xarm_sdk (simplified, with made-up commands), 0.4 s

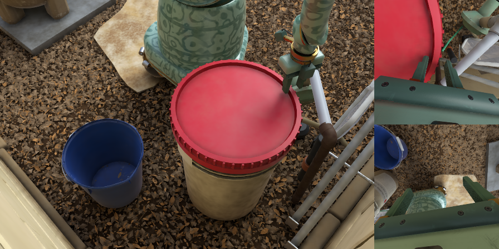R 477 -220 698, 1 -1 -100, 0 -100 1, 110. L 170 539 530, -1 1 -100, -92 40 2, 36. Camera 856 811 1326, -39 -41 -82, -70 71 -2
right.set_servo_cartesian([477.0, -220.1, 698.1, 179.4, -0.5, -0.2])
right.set_gripper_position(850)
left.set_servo_cartesian([169.7, 538.6, 529.8, 179.1, 0.2, -113.6])
left.set_gripper_position(276)

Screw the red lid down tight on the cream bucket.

right.set_servo_cartesian([477.4, -220.6, 698.1, 179.4, -0.6, -0.2])
left.set_servo_cartesian([169.3, 538.5, 515.8, 178.6, 1.0, -114.8])
